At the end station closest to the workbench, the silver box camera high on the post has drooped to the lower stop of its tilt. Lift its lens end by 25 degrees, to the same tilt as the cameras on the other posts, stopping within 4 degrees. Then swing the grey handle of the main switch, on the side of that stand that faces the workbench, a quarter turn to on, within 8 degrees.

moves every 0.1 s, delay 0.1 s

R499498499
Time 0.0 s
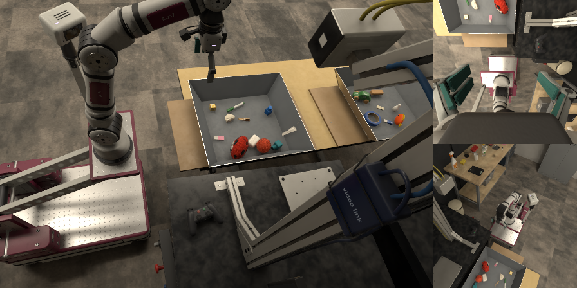C559 R515658412501600500521500402120e439639402

R503495497501498497500
R511490494503496494496
R518485491504494490500
R525482488505492486500
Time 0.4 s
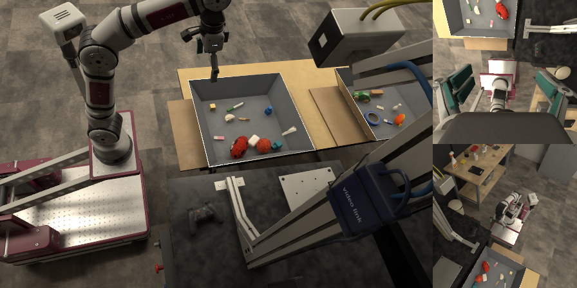C559 R519655410507600503526501403116e439640402

R526478486507491484497
R526477485508491484494
R523477483508492484500
R521477483508493484500
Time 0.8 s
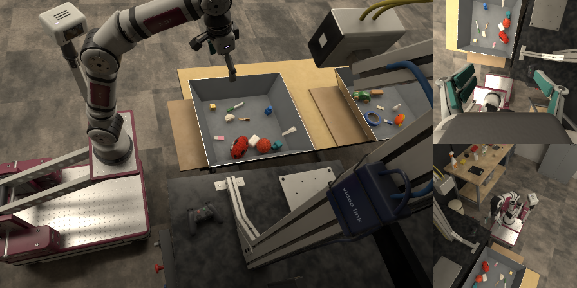C559 R530647404528595514539503408110e442640400

R518476482509493484500
R516476482510494484495
R513476481511495484500
R511475480511496484497
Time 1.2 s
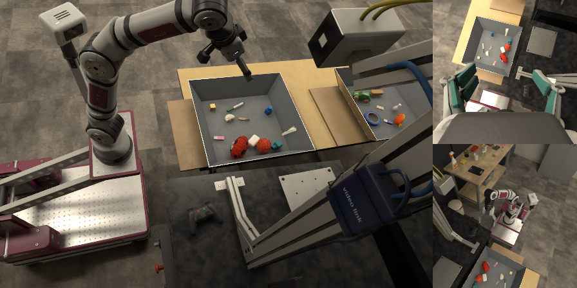C559 R538637396547583530548504413105e443640396

R508474478511497484500
R506474478512498484497
R503474477512498484500
R501474476513499484497
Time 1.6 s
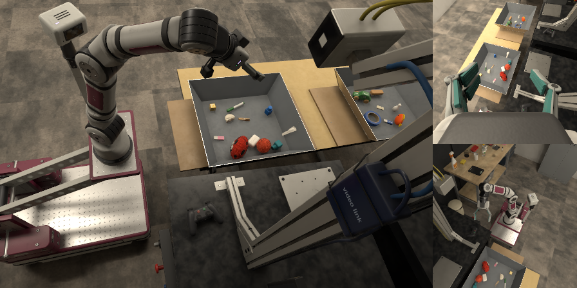C559 R541626387563564544553506416099e442640393

R499474476513501485500
R497474475513502485500
R495474475512502485497
R493474474512503484494
